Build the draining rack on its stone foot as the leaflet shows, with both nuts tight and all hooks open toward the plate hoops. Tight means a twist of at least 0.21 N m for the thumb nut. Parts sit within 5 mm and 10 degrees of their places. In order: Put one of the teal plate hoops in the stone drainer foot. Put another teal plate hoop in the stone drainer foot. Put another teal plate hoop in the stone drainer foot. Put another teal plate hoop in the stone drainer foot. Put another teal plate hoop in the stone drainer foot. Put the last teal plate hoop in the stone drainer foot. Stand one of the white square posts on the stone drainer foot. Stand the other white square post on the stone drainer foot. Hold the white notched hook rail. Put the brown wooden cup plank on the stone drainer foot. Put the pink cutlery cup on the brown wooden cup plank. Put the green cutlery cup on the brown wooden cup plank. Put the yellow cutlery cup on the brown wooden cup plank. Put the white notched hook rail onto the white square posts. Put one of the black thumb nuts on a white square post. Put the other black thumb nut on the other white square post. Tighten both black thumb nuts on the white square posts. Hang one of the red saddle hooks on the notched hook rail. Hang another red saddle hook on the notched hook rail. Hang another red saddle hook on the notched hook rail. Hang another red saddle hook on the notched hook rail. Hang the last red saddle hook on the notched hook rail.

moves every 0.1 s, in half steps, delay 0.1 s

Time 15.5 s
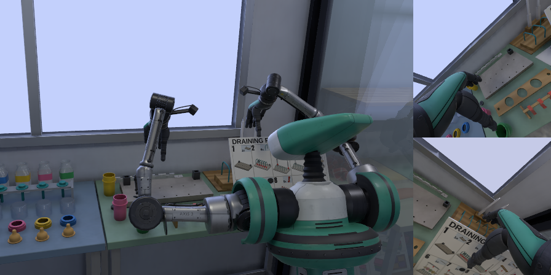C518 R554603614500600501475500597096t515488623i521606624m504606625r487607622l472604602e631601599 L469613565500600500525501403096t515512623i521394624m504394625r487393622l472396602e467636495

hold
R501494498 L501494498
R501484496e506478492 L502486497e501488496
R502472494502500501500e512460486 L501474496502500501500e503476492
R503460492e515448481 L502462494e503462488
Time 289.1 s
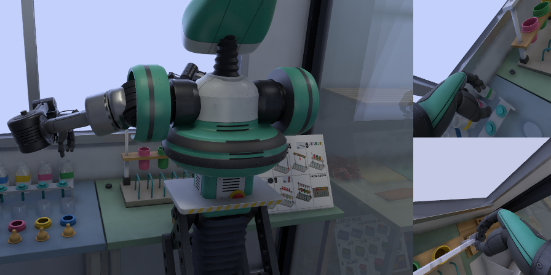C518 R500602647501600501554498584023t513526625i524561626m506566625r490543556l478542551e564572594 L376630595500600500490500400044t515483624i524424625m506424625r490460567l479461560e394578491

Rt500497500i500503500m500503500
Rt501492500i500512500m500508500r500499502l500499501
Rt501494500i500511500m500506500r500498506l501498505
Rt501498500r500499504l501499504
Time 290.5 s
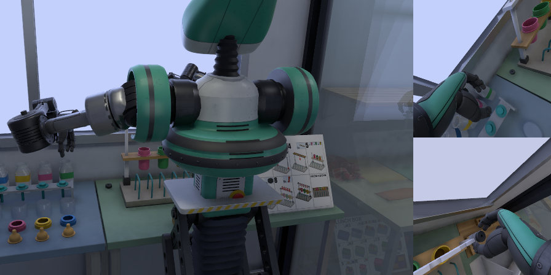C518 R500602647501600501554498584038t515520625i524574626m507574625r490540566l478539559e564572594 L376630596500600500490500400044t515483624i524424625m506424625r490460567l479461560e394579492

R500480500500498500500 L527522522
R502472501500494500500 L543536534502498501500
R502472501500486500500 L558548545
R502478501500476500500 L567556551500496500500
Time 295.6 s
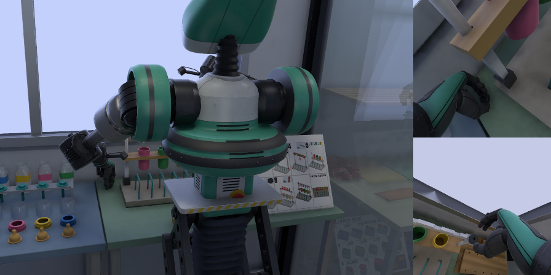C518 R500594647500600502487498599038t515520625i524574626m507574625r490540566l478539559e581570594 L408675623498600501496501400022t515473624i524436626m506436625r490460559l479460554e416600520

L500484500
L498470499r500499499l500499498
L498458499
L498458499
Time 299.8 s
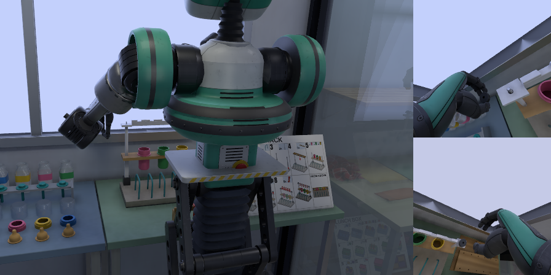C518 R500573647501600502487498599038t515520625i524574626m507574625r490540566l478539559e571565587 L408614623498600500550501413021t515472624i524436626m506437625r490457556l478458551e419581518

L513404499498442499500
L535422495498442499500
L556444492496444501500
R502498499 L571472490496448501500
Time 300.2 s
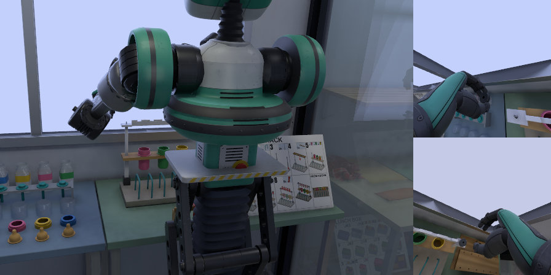C518 R500573647501600501487499599038t515520625i524574626m507574625r490540566l478539559e570565587 L413596623499600501581501442021t515473624i524436626m506437625r490457556l478458551e425577529

L575494491498456501500
L558510493498470499500
L535520495498482499500
L516522496
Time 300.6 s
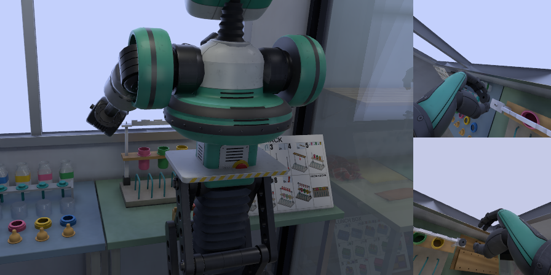C518 R500573647501600501487499599038t515520625i524574626m507574625r490540566l478539559e571565587 L426595621498600500594501467021t515473624i524436626m506437625r490457556l478458551e433578534

L504516499498498499500t501492498i499504499m501503499
hold
Lm500503498
hold
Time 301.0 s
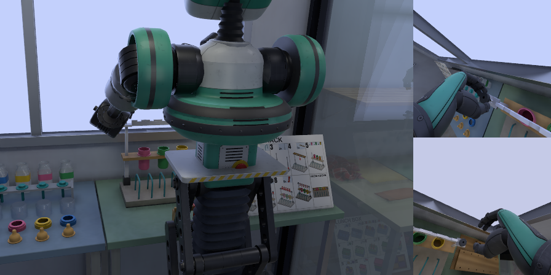C518 R500573647501600501487499599038t515520625i524574626m507574625r490540566l478539559e571565587 L427598621499600499595501469022t515473624i524436626m506437625r490457556l478458551e434579534

hold
hold
hold
L501500498
hold
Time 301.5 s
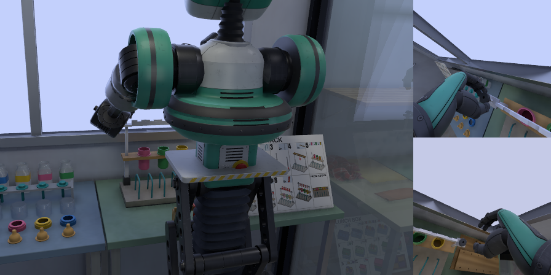C518 R500573647501600501487499599038t515520625i524574626m507574625r490540566l478539559e571565587 L427598621499600499595501469021t515473624i524436626m506437625r490457556l478458551e434579534

hold
L503502503
L507506504
L507510504
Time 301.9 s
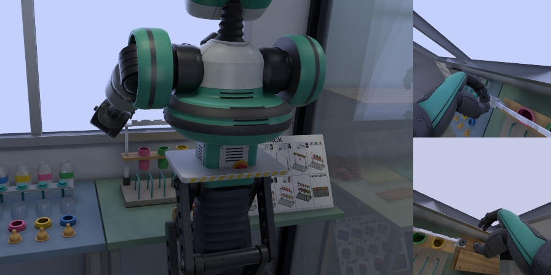C518 R500573647501600501487499599038t515520625i524574626m507574625r490540566l478539559e571565587 L428599621499600499595501469021t515473624i524436626m506437625r490457556l478458551e435579535

L506510502
L500510500
L498508499
L496508499
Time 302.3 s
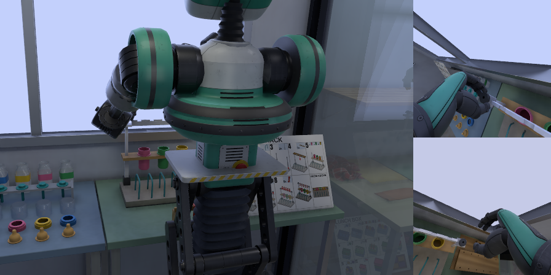C518 R500573647501600501487499599038t515520625i524574626m507574625r490540566l478539559e571565587 L428601622499600499595501469021t515473624i524436626m506437625r490457556l478458551e435579534

L499506498
L501504498
hold
hold
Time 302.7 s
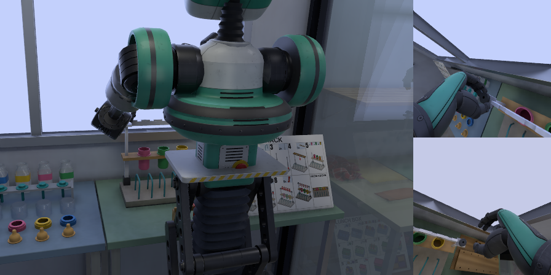C518 R500573647501600501487499599038t515520625i524574626m507574625r490540566l478539559e571565587 L428602622499600499595501469021t515473624i524436626m506437625r490457556l478458551e435580534

hold
L500500500
L500502500500502500500
L500502500500518500500
L500500500500538500500e467506475
L498498499502556501500
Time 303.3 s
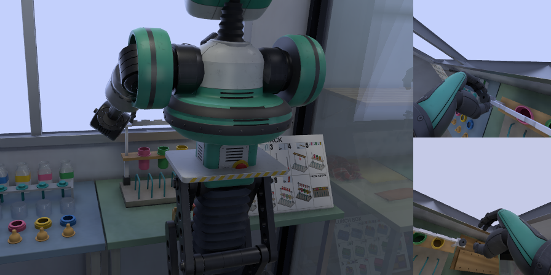C518 R500573647501600501487499599038t515520625i524574626m507574625r490540566l478539559e571565587 L428602622498600499590501456021t515473624i524436626m506437625r490457556l478458551e432581531

L499498498502570501500t501491498i499505498m500503499
L501498498502580501500t501490497i499506498m500504499
L501496498502584499500t501488497i499507498
L500496500502586499500m500505499
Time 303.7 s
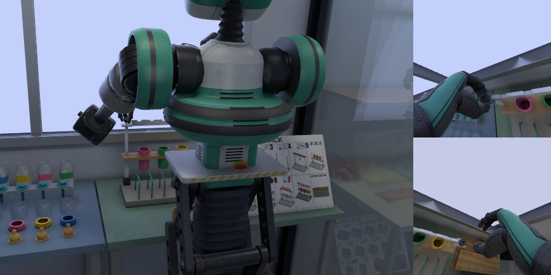C518 R500573647501600501487499599038t515520625i524574626m507574625r490540566l478539559e570565588 L428602621498600500553501415021t515473624i523436625m506437625r490457556l478458551e423582522

L500498500502586499500
L500498500502578499500
L500498500502564499500
L500498500502546499500
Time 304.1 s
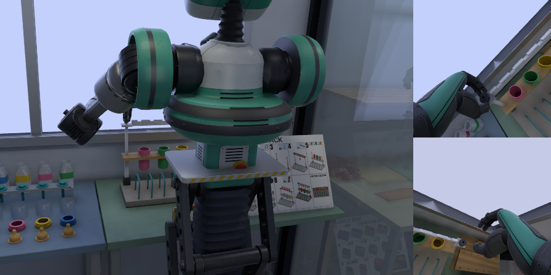C518 R500573647501600501487499599038t515520625i524574626m507574625r490540566l478539559e571565587 L428602621498600501505501400021t515473624i524436625m506437625r490457556l478458551e417580517

L498498499502530499500t501491498i499505498m500503498
L500498500500516500500t500497500i500502500m500501500
Lt500501500i500499500m500499500
Lt500501500i500499500m500499500
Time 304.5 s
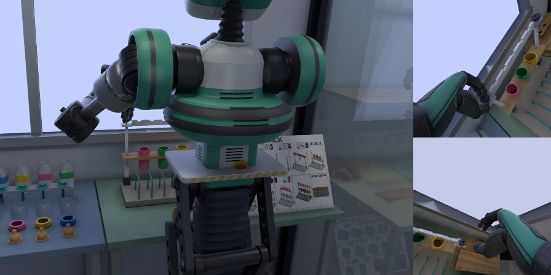C518 R500573647501600501487499599038t515520625i524574626m507574625r490540566l478539559e570565587 L428602622498600501485501401023t515474625i524435626m506436626r490457556l478458551e415578517

Lt500502500i500498500m500498500
Lt500502500i500497500m500497500
Lt500505500i500494500m500493500r500501501l500501501
Li500493500m500493500r500500503l500500503
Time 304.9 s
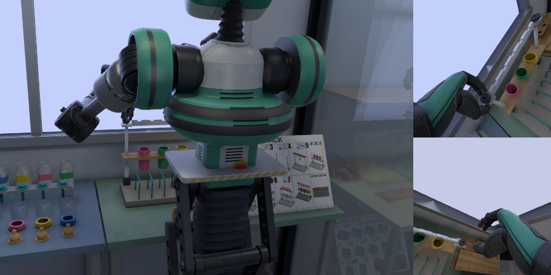C518 R500573647501600501487499599038t515520625i524574626m507574625r490540566l478539559e570565588 L428602622498600501486501401028t515476625i524433626m506433626r490457556l478458551e415578517

Li500495500r500501504l500501504
Lr500503504l501502506
Lr500502505
Lr500500504l500500502
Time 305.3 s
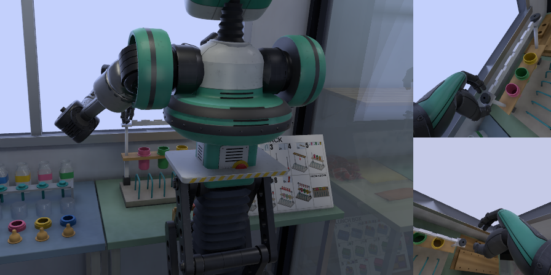C518 R500573647501600501487499599038t515520625i524574626m507574625r490540566l478539559e570565588 L428602622498600501486501401038t515480625i524427626m506427626r490460562l478460557e415578517

Lr500499503l500500502
Lr500500502
hold
Lr500501501
hold
R500500500t500501500i500498500m500499500 L500500500500498500500t500499500i500501500m500501500
R500506500 L501498498500492500500
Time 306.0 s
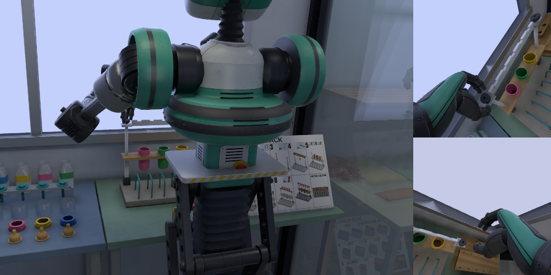C518 R500573647501600501487499599038t515520625i524574626m507574625r490540566l478539559e570565588 L428602622498600501486501401038t515480625i524427626m506427626r490460566l478460559e415578517

R500514500 L501496498501486498500
R501524498 L498496499501476498500
R501534498 L498494499498466499500
R501540498 L501492498498462499500
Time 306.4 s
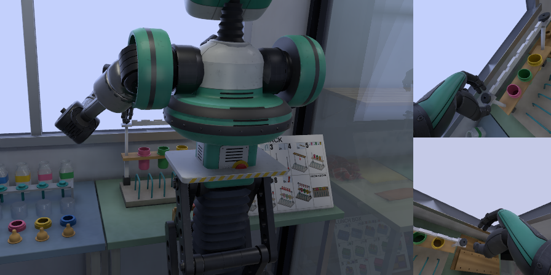C518 R500577647501600501487499599036t515521625i524572626m506573625r490540566l478539559e571567586 L428602621499600501500501400036t515479625i524427626m506428626r490460566l478460559e416579517

R501540498 L500492500500460500500e507500506
R501542498 L500492500500460500500
R501540498 L498490499499462498500
R501542498498500501500 L501494498499462498500
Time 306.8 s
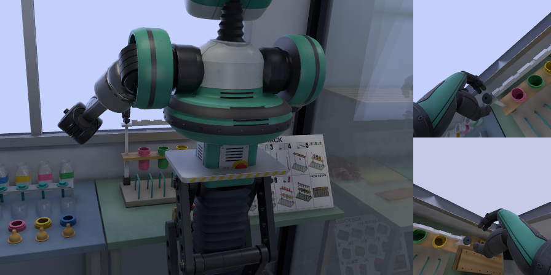C518 R500585647501600501487499599036t515521625i524572626m506573625r490540566l478539559e573571584 L428600621499600501529501404036t515479625i524428626m506428626r490460566l478460559e418579518

R501542498 L500494500498464499500
R501542498 L500494500500472500500
R501538498 L500496500500480500500
R501528498 L501498498
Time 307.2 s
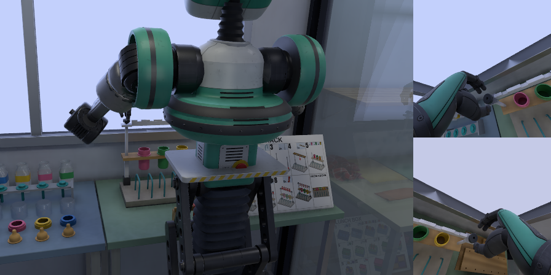C518 R500595646500600500487500599036t515521625i524572626m506573625r490540566l478539559e574574582 L428599621500600501550501414036t515479625i524428626m506428626r490460566l478460559e421580521

R501518498
L498498499499500502500
hold
hold
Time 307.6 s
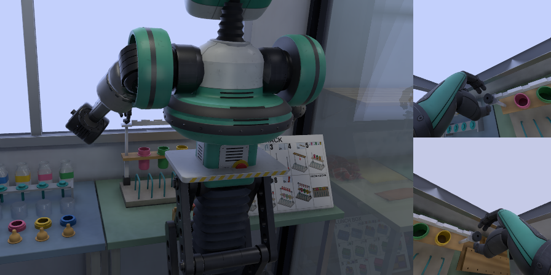C518 R500598646500600500487500599036t515521625i524572626m506573625r490540566l478539559e575575581 L428599621500600501553501415036t515479625i524428626m506428626r490460566l478460559e421580521

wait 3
R498500499
hold
hold
R500500500500492500500 L500502500500492500500
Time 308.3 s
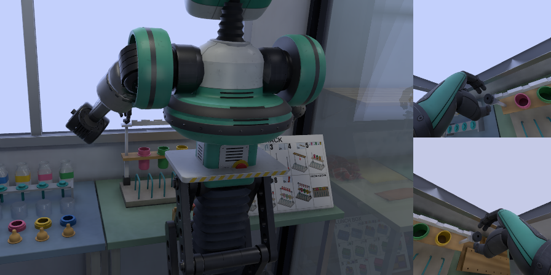C518 R500598646500600500487500599036t515521625i524572626m506573625r490540566l478539559e574575581 L428599621500600501552501415036t515479625i524428626m506428626r490460566l478460559e421580521

R502502501500484500500 L500504500500482500500
R502504501500474500500 L502506499498472499500
R502506499500466500500 L504506499498466499500
R502506499500462500500 L504508501500464500500
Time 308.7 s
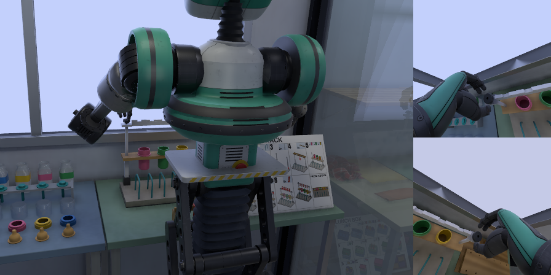C518 R500598646501600500476500597036t515521625i524572626m506573625r490540566l478539559e577575581 L427599621500600500562500422036t515479625i524428626m506428626r490460566l478460559e423581523

R500506500500462500500 L502508501499462502500
R500506500502462501500 L500508500498462501500
R501508498501462502500 L502508501498462499500
R501510498499462502500 L502510501500462500500
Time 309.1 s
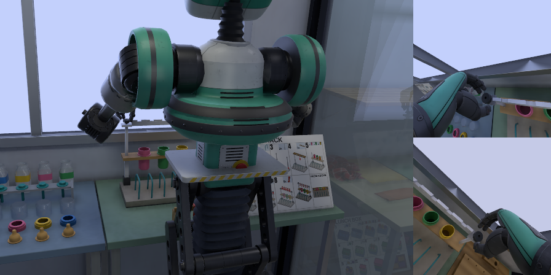C518 R500600646501600501450500587036t515521625i524572626m506573625r490540566l478539559e581575580 L428601621500600500581500442036t515479625i524428626m506428626r490460566l478460559e428581528

R502510501500464500500 L502512501499464502500
R500508500500470500500 L502512499499472502500
R500508500499480502500 L501510498498480499500
R500504500499490502500 L500504500500488500500
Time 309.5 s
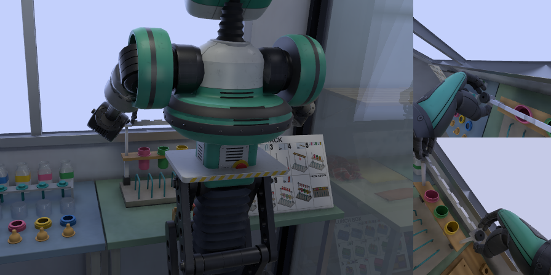C518 R500602646501600501428500569036t515521625i524572626m506573625r490540566l478539559e584574580 L428604621499600500594501465036t515479625i524428626m506428626r490460566l478460559e434581532

hold
hold
hold
Rt500506500i500493500m500495500 Lt500495500i500506500m500505500
L500500500500502500500
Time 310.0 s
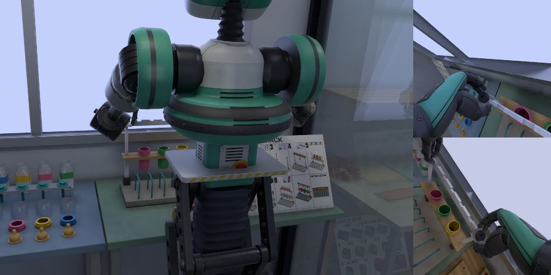C518 R500603646500600501426499568033t515523625i524570626m506572625r490540566l478539559e584574580 L428604621499600501595501469034t515478625i524429626m506429626r490460566l478460559e435581533

Rt500505500m500495500 Lt500495500i500506500m500506500
R500500500500506500500t500503499i500497499m500499499 L499500498500506500500t500499500i500501500m500501500
R500500500501538498500t501509498i499495499m500496499r500500499l501500499 L498498499500538500500t501493499i500504499m500504499r500500499l501500499e469504477
R501500498501572498500t501512497i499493498m500495498r500500497l501500497 L498498499500572500500t501486496i499507498m500507497r500500497l501500497
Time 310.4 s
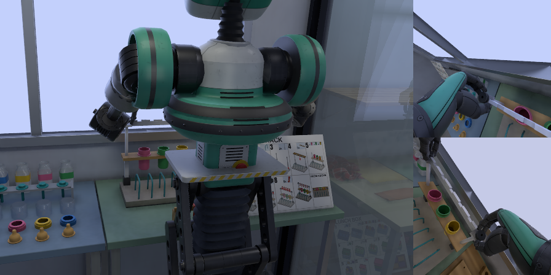C518 R500603646500600501430499571023t515527624i524565625m506567625r490540566l478539559e584574580 L428604621499600500593501464025t515474625i524434626m506434626r490460566l478460559e434581532

R499498498502590501500t502512497i499493498m500494499e467512499 L499498498500590500500t501485496i499508498m500507497
R497498497502596501500i499493498r500500497l501500497 L499498498502594499500t500488497m500506498r500500497l500500497
R498498499502596501500t502510498m499495499r500500497 L498498499502596499500t499490497m500505498r500500497
R498498499502596499500t502508498i499495499m499496499l500500498 L500496500502596499500t499491498i499506499m500504499r500500497l500500498
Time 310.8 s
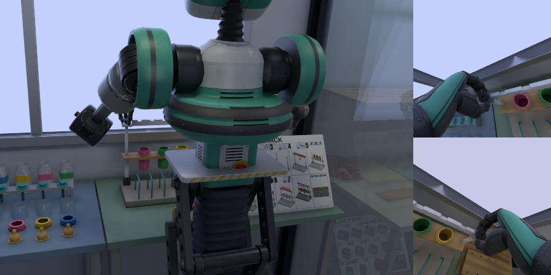C518 R500603646500600501487499599021t514529624i524564625m507566625r490540562l479539556e578577580 L428604621499600500553500415020t516471624i524435625m506436625r490460562l479460556e423582522

R498498499501594498500t502507498i499496499m500497499r500500497l500500498 L500496500502596499500t499492498i499505499m500503499r500500497l501499498
R498498499501588498500t502505499i499497499m500498499l500500498 L500496500502590499500t499493498i499504499r500500497l501499498
R499498498501558498500t502503499m500499499r500501498l500501499 L500496500502558499500t499495499i500503499m500502499r500499498l500499498
R501498498501524498500t501502500i500498500r500501500 Lt500497499i500502499
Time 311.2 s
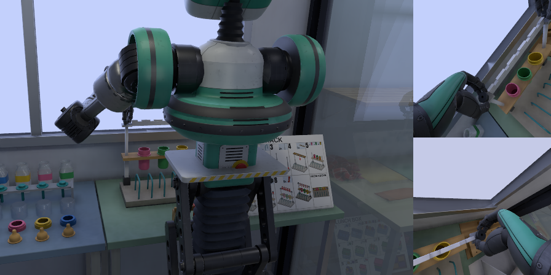C518 R500603646500600501551499586022t514528624i524564625m506566625r491540559l479540553e558576580 L428604621499600500488500401021t515472624i524435625m506436625r491460558l479459553e415578516

Rt500501500i500499500m500499500 Lt500499500i500501500m500501500r500500501l500500501
R502498499500494500500t500501500i500501500m500500501r500499501l500499501 L502498499500494500500t500500499i499500500m500499500
R501498498500460500500t500499500m500501501e543504503 L500498500500462500500t500501500i500499500
R500500500500426500500i500502500m500502500 L500498500500426500500t500501500i500498500m500498500
